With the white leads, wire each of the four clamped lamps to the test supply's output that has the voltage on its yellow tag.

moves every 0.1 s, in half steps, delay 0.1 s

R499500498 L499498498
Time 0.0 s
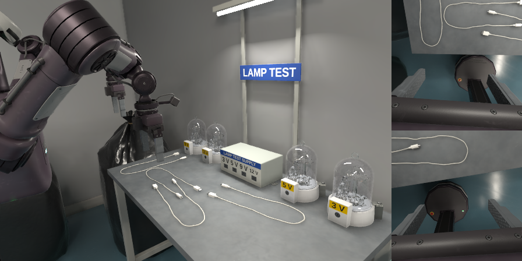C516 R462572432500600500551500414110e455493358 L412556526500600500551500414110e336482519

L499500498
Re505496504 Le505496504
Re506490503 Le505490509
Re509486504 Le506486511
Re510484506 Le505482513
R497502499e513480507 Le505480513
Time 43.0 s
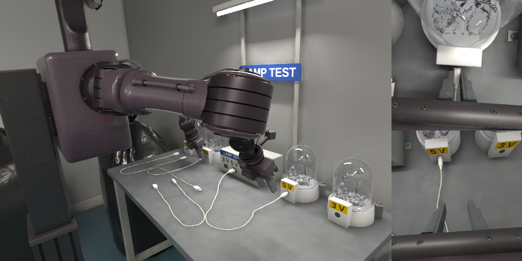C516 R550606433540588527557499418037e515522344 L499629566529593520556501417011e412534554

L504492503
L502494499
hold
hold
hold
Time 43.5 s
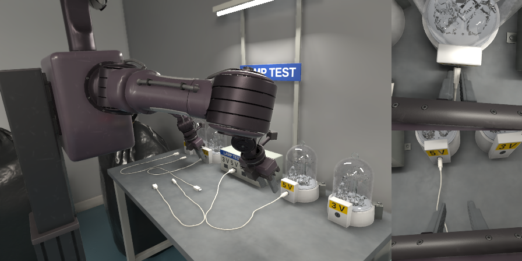C516 R551607434539588527557499418037e515522344 L499629566533592523557500418011e407534556

L508490503
L509486504
hold
L509486504
L510488506
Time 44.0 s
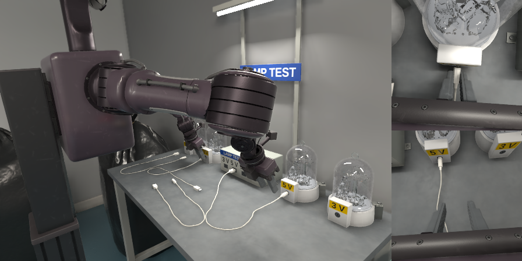C516 R551607434539588527557499418037e515522343 L499629566533592523557500418011e407534555

L514490509
L517490511
L520490512504500495500
L521490514515498503500
L521490514525498509500e548494488
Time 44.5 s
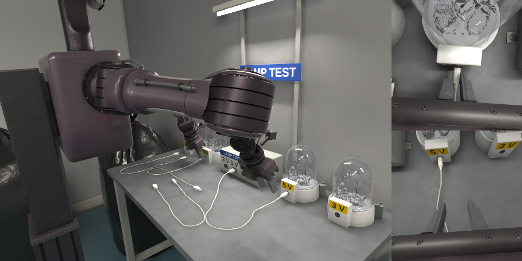C516 R551606434539588527557499418037e515522344 L499629566529592525557505418011e411534554

L521490514522500504500
L521490514508500494500
L521492514480500475500
L521492514461498460500
L522492516472498468500
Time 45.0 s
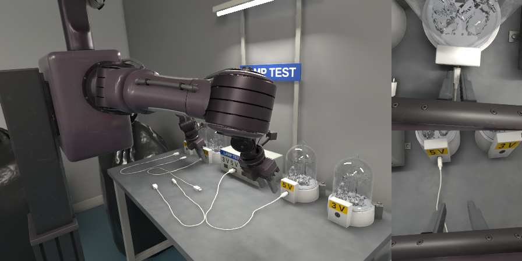C516 R551606434539588527557499418037e515522344 L499629566535592516557493418011e407534555

L522492516497498486500
L524494515527498508500
L524492515548498522500e576490485
L524492515539500513500e559492487
L524492515513500495500
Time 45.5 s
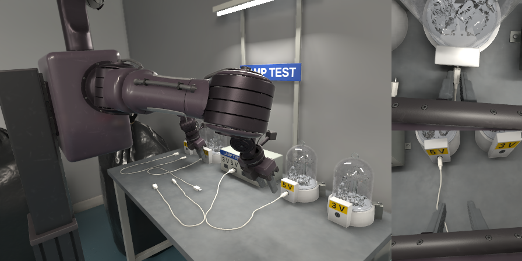C516 R551607433539588527557500418037e515522344 L499629566524592532556514418011e415533553

L524494515480500475500
L522494516462500461500
L522492516485498476500
L522492516515498499500
L524492515520498503500
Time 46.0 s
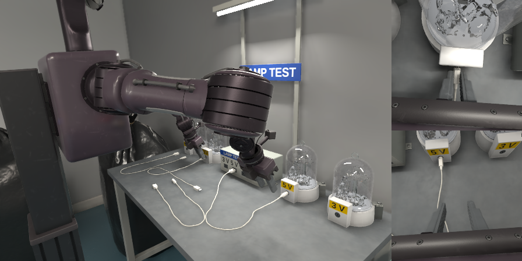C516 R550606434539588527557499418037e515522344 L499629566533593519556497417011e409534555

L523492513
L513494507
L500496500
L499498498
hold
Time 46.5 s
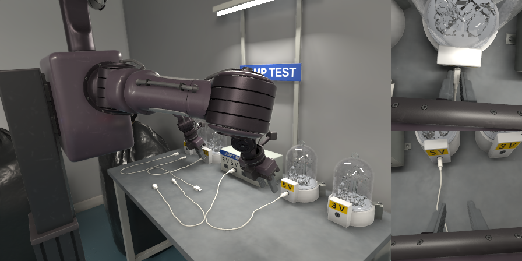C516 R551607434539588527557499418037e515522344 L499629566533591523557500418011e407534555

L501498497503500496500
hold
hold
L506496503
L514494509
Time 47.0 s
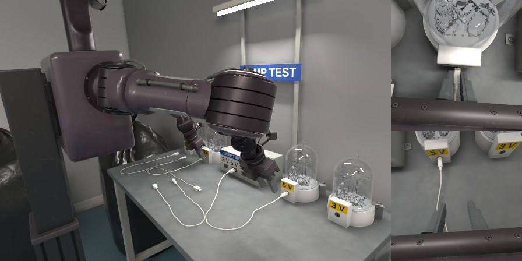C516 R551607434539588527557499418037e515522343 L499629566534591524557500418011e407534555

L518494513
L522494516504500498500
L522494516515498503500
L522494516525498509500e550494487
L522494516521500505500
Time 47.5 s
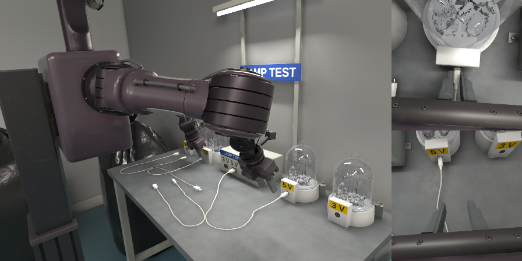C516 R551606434539588527557499418037e515522344 L499629566526592530556511418011e414533553

L522494516505500493500
L522496516480500475500
L522496516462498461500
L522494516472498468500
L522492516497498486500
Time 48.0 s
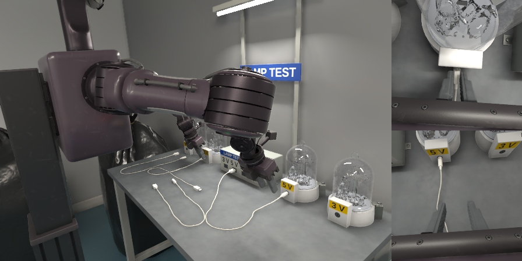C516 R550606434539588527557499418037e515522344 L500629566539592512556487418011e405534555

L522494516528498510500
L524494515549498524500e573494484
L525492516539500513500e558494485
L525492516512500496500
L523494517480500475500
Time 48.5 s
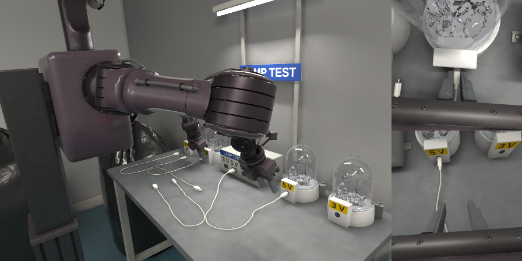C516 R551607433539588527557500418037e515522344 L500629566524592531556513418011e416533553

L523494517463498461500
L523494517485498476500
L523492517514498497500
L525492516521498500500
L521494514
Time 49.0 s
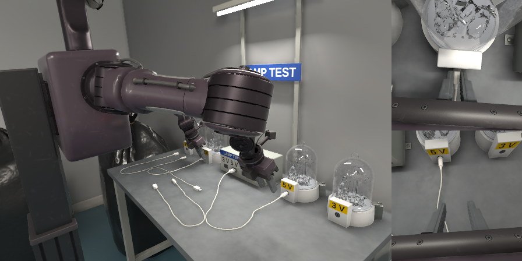C516 R551607434539588527557499418037e515522344 L500629566531593521557500418011e410534555

L508496507
L496498497
L494498497
hold
L495500496
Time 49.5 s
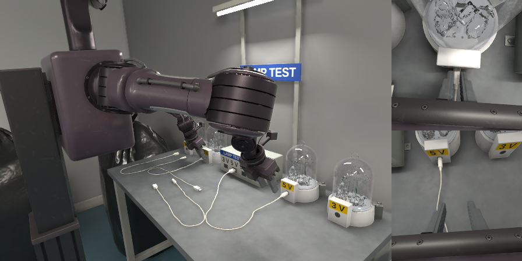C516 R551607434539588527557499418037e515522344 L500629566535591524557500418011e407534555

L495500496500500500500
hold
hold
L504498503
L514496509e525496496
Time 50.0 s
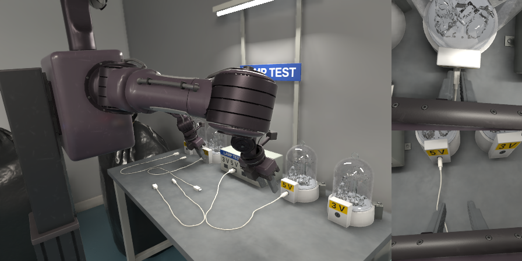C516 R551607434539588527557499418037e515521343 L500629566534591524557500418011e407534555

L519496515
L525496518504500498500
L525496518516498505500
L524494519522498507500
L524496519495498487500
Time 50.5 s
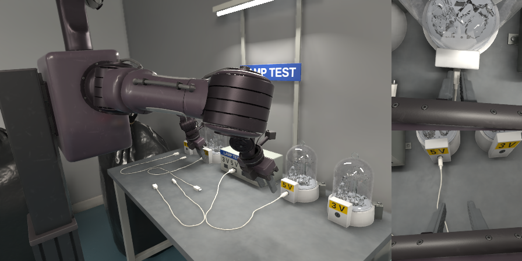C516 R551606433539588527557499418037e515522344 L500629566526592529556510418011e414534553

L524496519467498463500
R497500504500500500500 L524496519473498467500
L524496519496498484500
L525496518515498499500
L525496516526498507500e536492495
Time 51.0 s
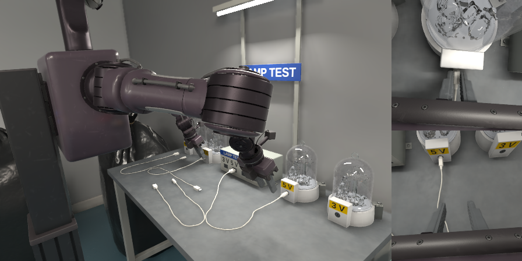C516 R550606434539588527557499418037e515522344 L500629566537592512556488418011e406535555

L511496508522498504500
L499498498
L495500496
hold
hold
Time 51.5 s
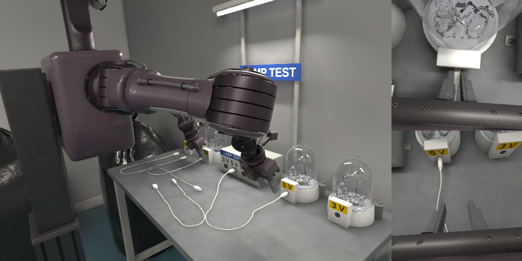C516 R551607434539588527557500418037e515522344 L500629566534591524557500418011e408533556

hold
R499498498 L501500497
L503498501500500500511
hold
hold
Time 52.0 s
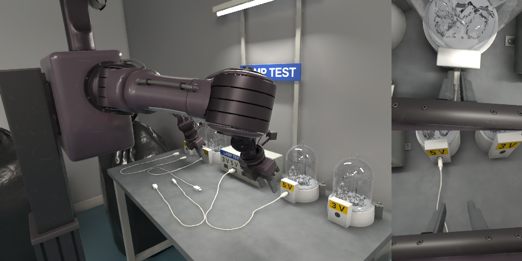C516 R551607434539588527557500418037e515522343 L500629566534591524557500418011e408533555

hold
hold
hold
L496494497500500500516
L485478490
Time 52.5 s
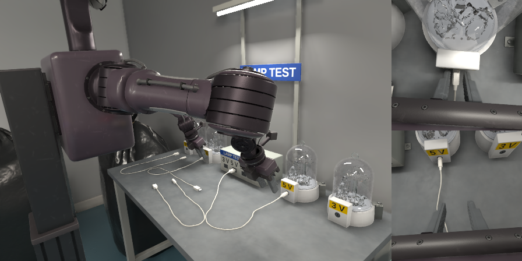C516 R551607434539588527557500418037e515522343 L500628566534591524557500418036e408533555

L475458482501502497500
L467448468501516497500
L468448452501532497500
L473460433503546496500
L479474414502556495500e457484505
